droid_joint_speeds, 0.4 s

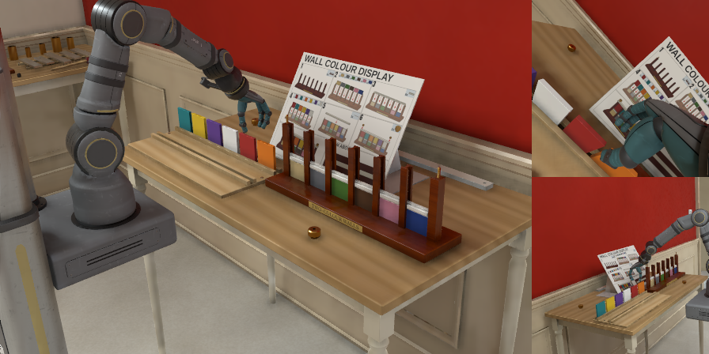R joints 11 13 22 113 -30 21 34, 524 65 898, 0 0 -100, 100 -2 0, 40, tips 13 13 105, 18 65 105, 3 66 105. Torso joints 469. Base. Camera -429 -1206 1461, 56 72 -41, 78 -63 -5

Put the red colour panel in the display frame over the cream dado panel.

[-0.06, 0.02, -0.03, 0.00, -0.07, -0.01, 0.09, 0.68, 0.000, 0.015, 0.000, 0.000, -0.016, 0.000, 0.000, -0.014, 0.000, 0.000, 0.000, 0.000, 0.000]
